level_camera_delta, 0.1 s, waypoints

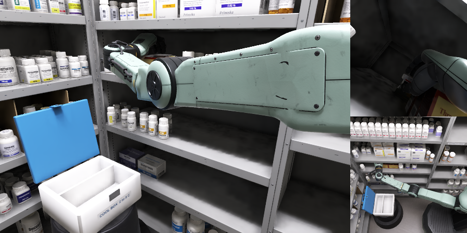R -88 86 981, 38 52 76, 26 -85 45, 36, tips 20 29 149, 27 83 150, 5 84 150, -16 84 145. Camera 936, 0 34 94, 100 -1 0

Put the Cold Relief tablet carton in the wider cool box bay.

R502500500500501500500t500500500i500500500m500499500r500500500
